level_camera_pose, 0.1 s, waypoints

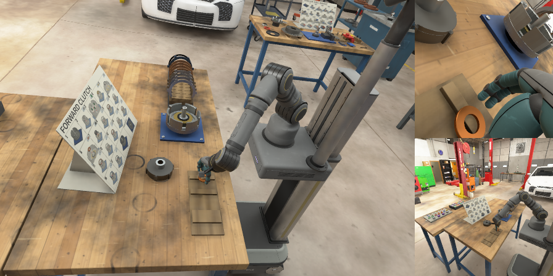R 119 768 705, 1 100 0, -34 0 94, 54, tips 13 6 104, 20 73 105, 5 73 105. Base. Camera 1660, 11 63 77, 99 -17 0
R530692426501600500466500594054t500500500i500500500m500500500 B500500500

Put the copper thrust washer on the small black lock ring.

R530695426500600500466500594055
